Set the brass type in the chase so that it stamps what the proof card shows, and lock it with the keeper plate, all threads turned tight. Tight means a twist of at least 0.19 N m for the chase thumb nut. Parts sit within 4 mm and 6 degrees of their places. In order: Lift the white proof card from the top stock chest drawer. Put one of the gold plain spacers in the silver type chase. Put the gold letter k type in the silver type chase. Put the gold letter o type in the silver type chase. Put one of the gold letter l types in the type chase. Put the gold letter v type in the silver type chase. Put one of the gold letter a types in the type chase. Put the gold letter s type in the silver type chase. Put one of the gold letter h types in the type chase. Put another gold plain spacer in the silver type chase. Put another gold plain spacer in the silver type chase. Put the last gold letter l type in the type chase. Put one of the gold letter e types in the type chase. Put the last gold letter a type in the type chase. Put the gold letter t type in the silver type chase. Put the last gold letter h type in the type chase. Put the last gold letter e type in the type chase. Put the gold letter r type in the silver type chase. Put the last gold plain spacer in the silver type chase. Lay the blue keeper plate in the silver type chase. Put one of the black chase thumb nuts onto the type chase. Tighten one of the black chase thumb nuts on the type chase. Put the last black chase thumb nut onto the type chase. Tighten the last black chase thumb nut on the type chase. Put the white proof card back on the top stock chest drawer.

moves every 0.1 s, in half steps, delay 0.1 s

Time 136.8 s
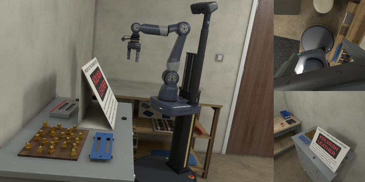C514 R494556701501600500447500585110e577489709

hold
R500494500
R500482500e500482500
R500464500e500464500
R499454502e500456500
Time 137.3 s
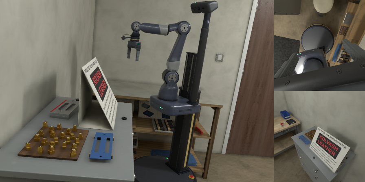C514 R494553701501600500447500585110e577488709

R499448502e500456500
R500450500e500458500
R500460500e500460500
R500466500e500460500
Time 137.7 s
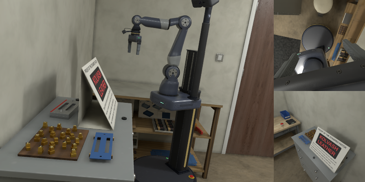C514 R494542701501600500447500585110e577478709

R499478502e498462499
R499492502
hold
hold
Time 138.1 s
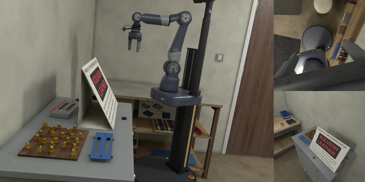C514 R494539701501600500447500585110e577471709

hold
hold
B500501500
B501504498
B503510495
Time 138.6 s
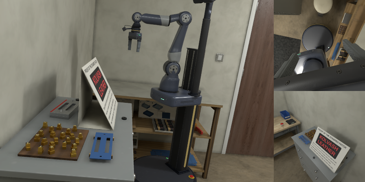C514 R494538701501600500447500585110e577472709

B505517493
B507523491
B508528488
B509533485
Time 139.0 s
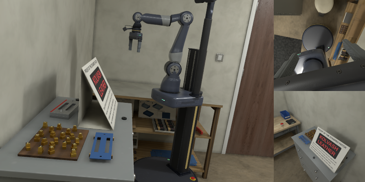C514 R495538696501600500449500586110e579472702

B511539483
B513543482
B514547480
B516552477
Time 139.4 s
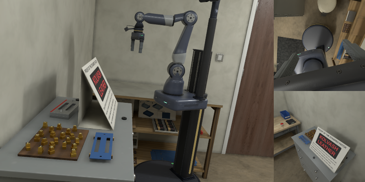C514 R499538683501600500453500588110e583472686

B517556476
B518560475
B519563473
B520564472
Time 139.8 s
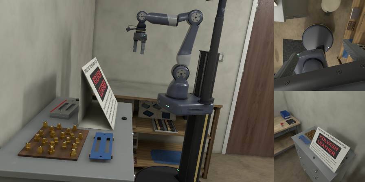C514 R503538665501600500460500592110e587472661

R500500500 B520566471
B522571468
B521572470
B522571470
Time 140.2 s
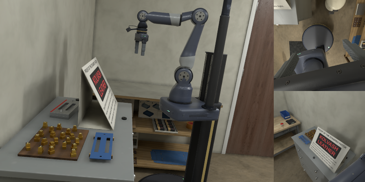C514 R505538643501600500468500595110e591472631

B522568470
B521568470
B521568471
B520565472
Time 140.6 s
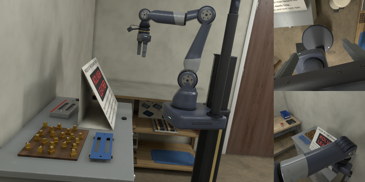C514 R507538619501600500477500597110e591472599

B519562473
B519562473
B518559475
B516556476
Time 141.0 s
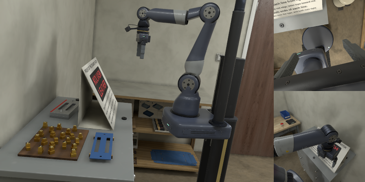C514 R505538595501600500485500599110e588472570

B514550478
B514546480
B513541482
B511536485
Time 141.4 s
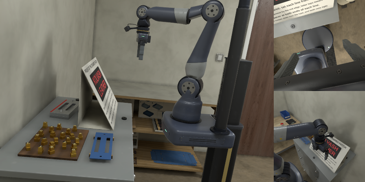C514 R504538578501600500492500600110e585472546

B509531487
B507526489
B505520491
B504513494
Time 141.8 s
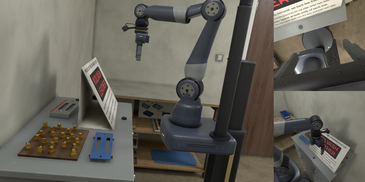C514 R502538567501600500497500600110e582472532

B502508496
hold
hold
hold
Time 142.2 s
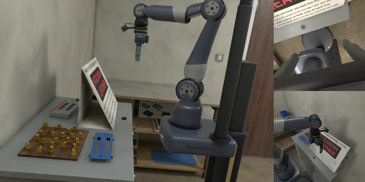C514 R502538564501600500498500600110e581472528

hold
hold
hold
E500505
E498525
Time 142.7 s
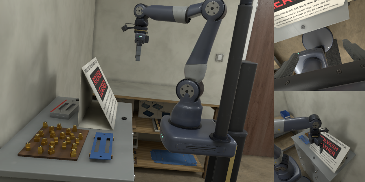C514 R502538565501600500498500600110e581472528

E496552
E495570
E495566
hold
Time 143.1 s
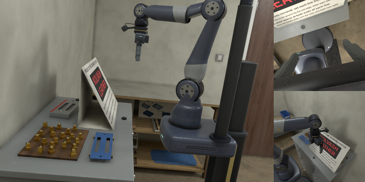C514 R502538565501600500498500600110e581472528

hold
hold
hold
hold
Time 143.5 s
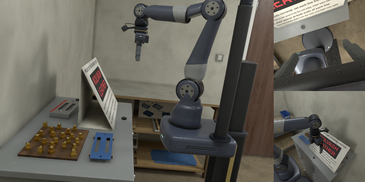C514 R502538565501600500498500600110e581472528

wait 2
R486502497500486500460
R466500492500470500460
R435500485500446500460
R411498480500426502500
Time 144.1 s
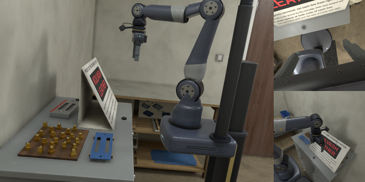C514 R498538564501600500487500599110e578472530

R397500477500414502500
R389498473500408502460
R387498473500406502460
R389498473498408502460
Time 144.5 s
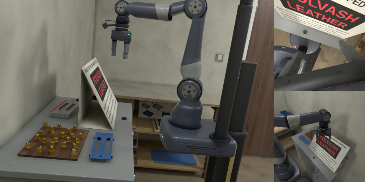C514 R475537559501600501431500572088e560472536

R395500475498412502465
R405500476500420502500
R427500481500438502500
R453500488500458502500
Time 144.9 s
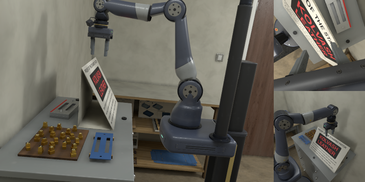C514 R452537553501600500401501515052e538477539

R482500497500480502500
hold
hold
hold
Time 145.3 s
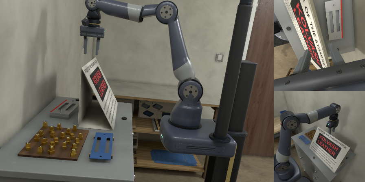C514 R445537551500600500400500495044e532479539

hold
hold
R506502502
hold
hold
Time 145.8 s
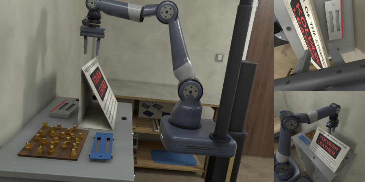C514 R445537551500600500400500495044e532479539

R504500502
hold
R504502502
R502506504500502500500
R502510504
R502516504500502500500
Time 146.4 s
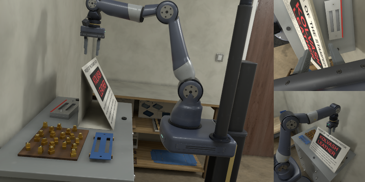C514 R445537552500600500400500496044e532479539

R504524504
R504534502
R502542502
R502542502
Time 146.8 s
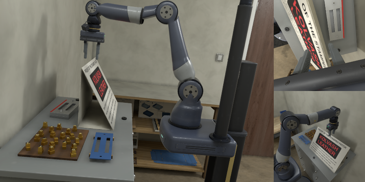C514 R445543552500600500400500497044e532479539

R504536502
R504522500
R502510500500502500460
R504504500500502500460
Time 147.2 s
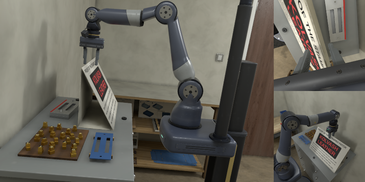C514 R445550552500600500400500497044e532480540

R504502500500500500460
R504502500500500500467
hold
hold
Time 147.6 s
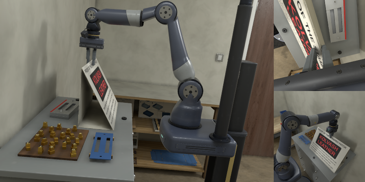C514 R445550552500600500400500497014e531480540

R504500502
R516494501498500502500
R532484502
R552476504500500502500
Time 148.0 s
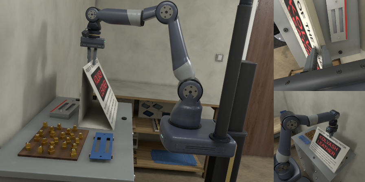C514 R447549552501600500400501497013e532479540

R566470503
R570468503
R564466503
R542464502
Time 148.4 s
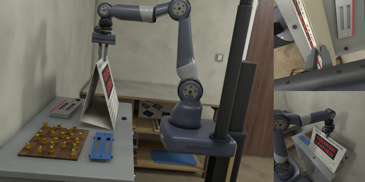C514 R460542553500600500400500497012e545474538

R520460501
R508456502
R506456502
R506464504500504500500
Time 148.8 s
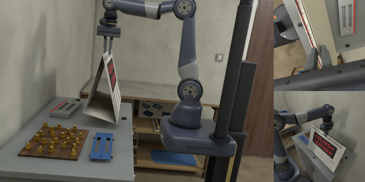C514 R464533553500600500400500497012e551473537

R506474506500510500500
R506488510500518502500
R509496514500526502500
R511500518500532500500
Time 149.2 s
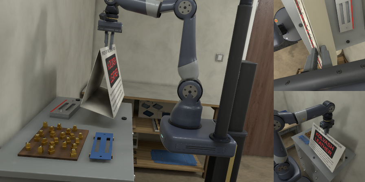C514 R465528555499600500400499508012e552473537

R513500519500536500500
R513500521500540500500
R513500521500540500500
R511502522500538500500
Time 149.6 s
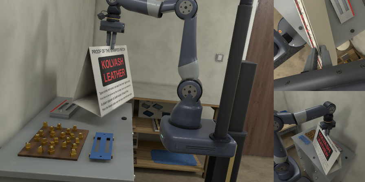C514 R467528559500600500407500536012e553473538

R511500522500538500500
R513500521498538500500
R513500523498538500500
R511500524500538500500
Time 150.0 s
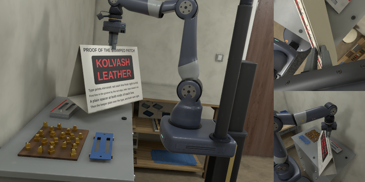C514 R469528563499600499421500562012e554473538

R511500522502540498500
R511500522500540500500
R511500522500538500500
R513500521500538500500
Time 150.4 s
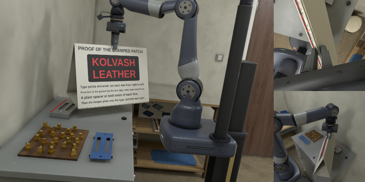C514 R471528568500600500444500583012e554473539

R511500522500538500500
R511500524500538500500
R511500524500540500500
R511500522500538500500
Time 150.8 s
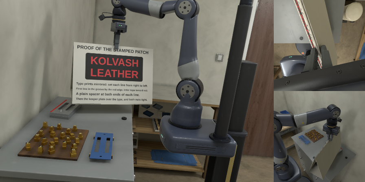C514 R472528573500600500471500596012e554473540

R511500524500538500500
R511500524500538500500
R511500524500540502500
R511500524500540502500
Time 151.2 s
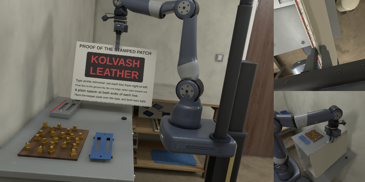C514 R474528578500600501501499600012e554473541

R511500524498538500500
R511500524498538500500
R511500524500538500500
R511500526502540500500
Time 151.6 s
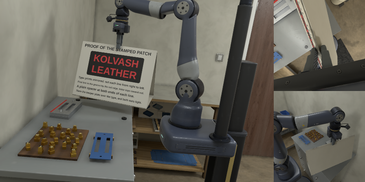C514 R476528583500600500531500595012e554473542

R511500524500538500500
R509500522500532500500
R509500518500528500500
R507500514500522500500
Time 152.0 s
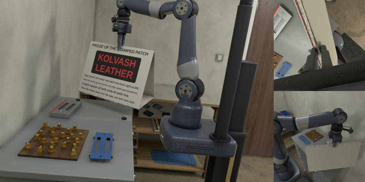C514 R477528588500600501556499583012e553473544

R506504508500514500500
R504518504
R504532502
R504540500
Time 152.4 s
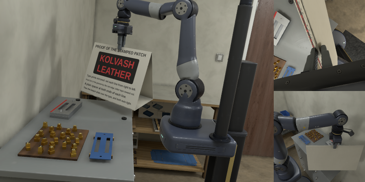C514 R478531590500600501563499578012e553473544

R504540500
R504536500
R504530502
R510522510
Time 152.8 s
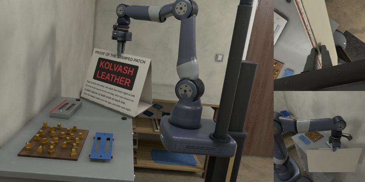C514 R478539590500600501563499578012e553473544

R519518519
R527518531
R534518536500502500500
R538522542500502500500
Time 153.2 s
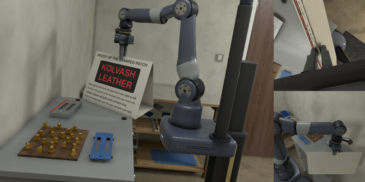C514 R482543595500600500563500578012e553473545

R536524540
R532522535
R525520527
R517514519
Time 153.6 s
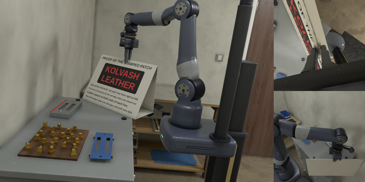C514 R489548602499600499563501577012e554473547

R510508510
R506504504
R506504502
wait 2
R502500500500500500500
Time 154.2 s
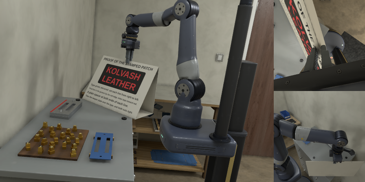C514 R490549604499600499563501577011e554473548

hold
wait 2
R504500500500500500500
hold
hold
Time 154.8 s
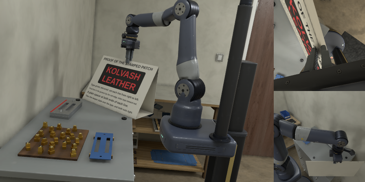C514 R490549604499600499563502577011e554474548

hold
R502502500500500500533
R504506500502500498500
R506508502504500498500
hold
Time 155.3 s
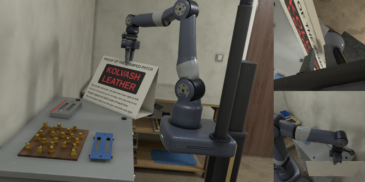C514 R490550604500600499563501577028e554474548

hold
hold
R502498500
R502484500
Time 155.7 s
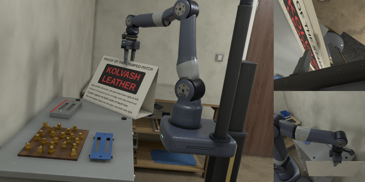C514 R490550604500600500563500577044e554473548

R504470500
R504458500
R504456496500500500540
R499472482500496500540
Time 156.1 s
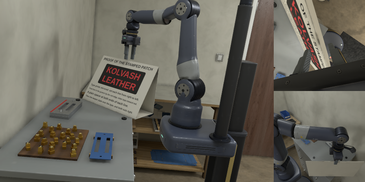C514 R490542604500600500563500577044e555473547

R492494460500492500540
R485502431500486500540
R480502405500482500540
R475502391500480500535
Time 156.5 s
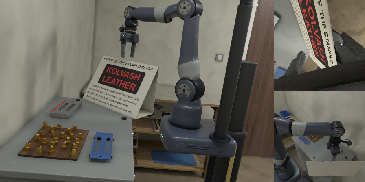C514 R487540593500600501557500582079e557472543

R472504383498478500500
R474504383498478500500
R474506383498476500500
R474508383498476500500
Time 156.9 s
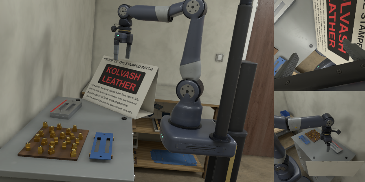C514 R481541568500600501543499590110e562471537

R472510383498478500500
R472512381498478502500
R472514383498478502500
R472514381498476500500
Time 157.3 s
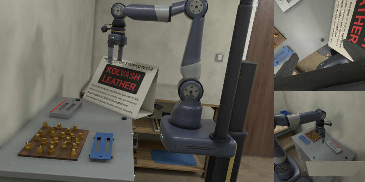C514 R474543542500600501527499596110e562471535

R470516381498476500500
R472518383498478500500
R472522383498478500500
R472524383498478500500
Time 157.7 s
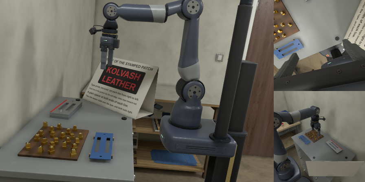C514 R468546516500600501509499600110e555472531

R473526385498478500500
R472528383498476500500
R470532381498476500500
R471534385498478502500
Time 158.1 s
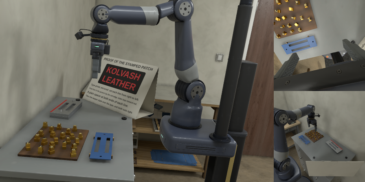C514 R461551491500600501492499600110e543476523

R473536385498478502500
R475536391498480500500
R477536399498480500500
R483528429498486500500
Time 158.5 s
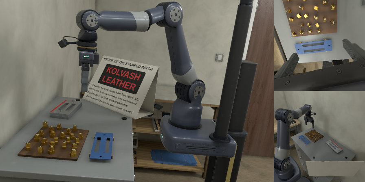C514 R455559466500600501476499597110e531483511

R490518456498492500500
R497510482498496502500
R502504496
hold
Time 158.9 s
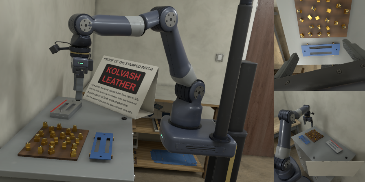C514 R452562457500600500470500595110e525488504

hold
hold
hold
R502500504
hold
R502500504
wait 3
B500505500
